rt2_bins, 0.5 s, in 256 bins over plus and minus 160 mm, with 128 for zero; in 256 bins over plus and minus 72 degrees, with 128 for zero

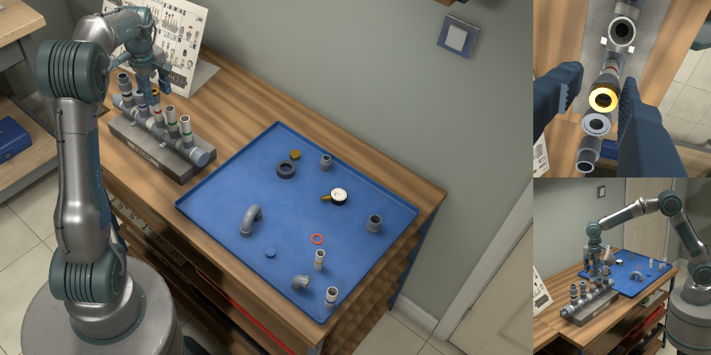R 484 331 216, 0 0 -100, -100 0 0, 43. Base. Camera -138 -607 1209, 48 40 -78, 65 -76 1

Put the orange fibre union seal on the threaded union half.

0 127 119 176 128 128 128 134 128 128 128
